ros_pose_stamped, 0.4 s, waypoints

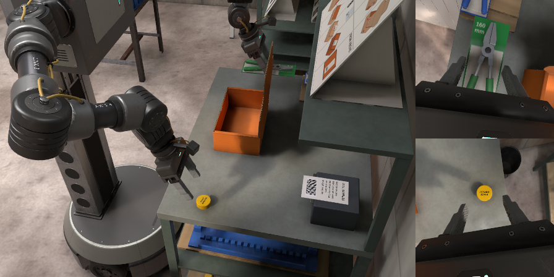R 477 -366 896, 42 2 -91, 4 -100 0, 68. L 591 216 913, 51 1 -86, 2 -100 0, 71. Base. Camera 734 -1055 1725, -21 71 -67, 97 25 -4
right_pose: {position: {x: 0.4766, y: -0.3663, z: 0.8961}, orientation: {x: -0.977, y: -0.018, z: -0.214, w: 0.005}}
right_gripper: {position: 0.0678}
left_pose: {position: {x: 0.5906, y: 0.2164, z: 0.9125}, orientation: {x: -0.965, y: -0.011, z: -0.263, w: 0.002}}
left_gripper: {position: 0.0713}
base: {forward: 0.0000, left: 0.0000, turn_left: 0.000}

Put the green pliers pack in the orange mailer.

right_pose: {position: {x: 0.4765, y: -0.3664, z: 0.8961}, orientation: {x: -0.977, y: -0.019, z: -0.215, w: 0.005}}
left_pose: {position: {x: 0.5135, y: 0.1944, z: 0.9317}, orientation: {x: -0.952, y: 0.164, z: -0.254, w: -0.043}}
left_gripper: {position: 0.0603}
base: {forward: 0.0001, left: 0.0000, turn_left: 0.000}
